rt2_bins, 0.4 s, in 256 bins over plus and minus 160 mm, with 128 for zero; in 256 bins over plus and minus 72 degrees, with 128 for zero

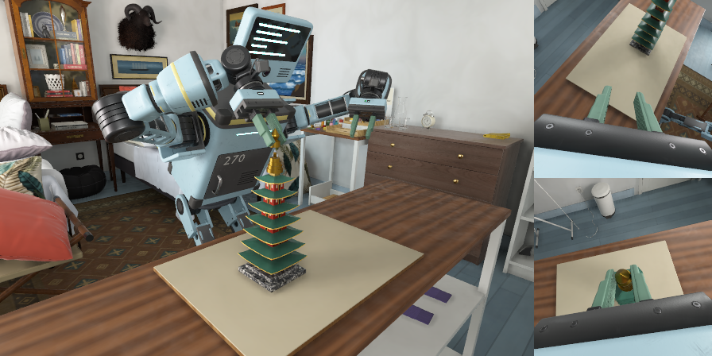R 580 -278 345, 67 -1 -74, 1 -100 2, 24. L 533 123 313, 23 -63 -74, -94 -35 0, 37. Base. Camera 1113 -774 477, -72 64 -29, 66 75 2

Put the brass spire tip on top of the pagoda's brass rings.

0 128 129 124 128 128 128 215 128 128 128 128 128 128 170 128 128 128
